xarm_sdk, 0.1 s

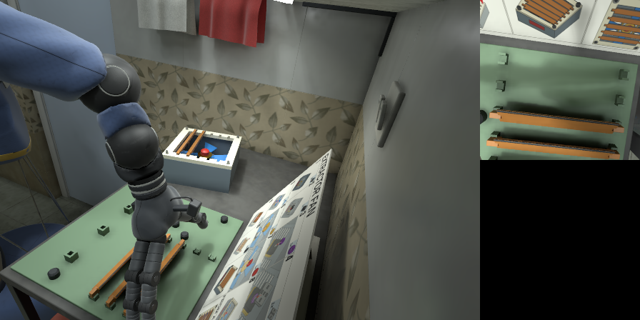R 315 -968 62, 15 -27 -95, -85 -52 1, 152, tips 0 -119 157, 15 117 161, -15 119 160. Base. Camera 142 -1279 521, 60 62 -50, 76 -65 11
arm.set_servo_cartesian([315.3, -968.0, 62.0, 179.1, -18.2, -58.2])
arm.set_gripper_position(850)
arm.move_thumb(0.0, -119.1, 156.8)
arm.move_index(15.2, 117.3, 160.7)
arm.move_middle(-15.2, 118.6, 160.1)
base.move(0.0, 0.0, 0.0)

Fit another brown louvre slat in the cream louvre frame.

arm.set_servo_cartesian([313.6, -969.9, 61.2, 178.9, -18.4, -58.3])
arm.move_thumb(0.0, -118.5, 156.4)
arm.move_index(15.2, 118.5, 159.7)
arm.move_middle(-15.2, 118.8, 159.5)
base.move(0.1, 0.0, 0.0)
